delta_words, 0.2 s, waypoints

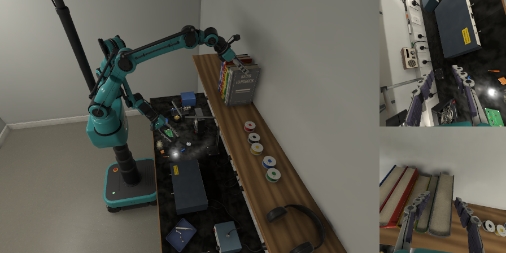R 286 562 990, 73 67 13, 17 0 -99, 66. L -104 1002 887, 65 71 -25, -75 64 -13, 50. Camera 1278, 0 72 70, 100 0 0

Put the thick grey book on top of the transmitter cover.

R right 0 close 40
